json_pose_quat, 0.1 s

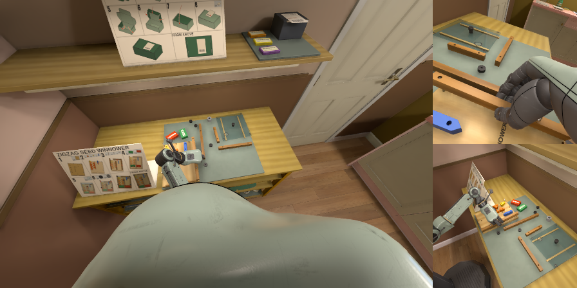R 549 -48 66, 35 -8 -93, -20 -98 1, 12, tips 20 38 148, 31 69 150, 8 70 150, -13 52 68. Base. Head -20 57. Camera 95 -24 876, 52 -19 -84, -34 -94 0
{"arm": {"position": [0.549, -0.048, 0.066], "rotation": [0.021, 0.979, -0.098, 0.179], "gripper": 0.012, "thumb": [0.020, 0.038, 0.148], "index": [0.031, 0.069, 0.150], "middle": [0.008, 0.070, 0.150], "ring": [-0.013, 0.052, 0.068]}, "base": [0.000, 0.000, 0.000], "head": [-0.350, 0.990]}

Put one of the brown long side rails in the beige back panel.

{"arm": {"position": [0.550, -0.049, 0.065], "rotation": [0.020, 0.979, -0.098, 0.177], "gripper": 0.000, "thumb": [0.022, 0.050, 0.145], "index": [0.030, 0.062, 0.148], "middle": [0.008, 0.065, 0.148]}}
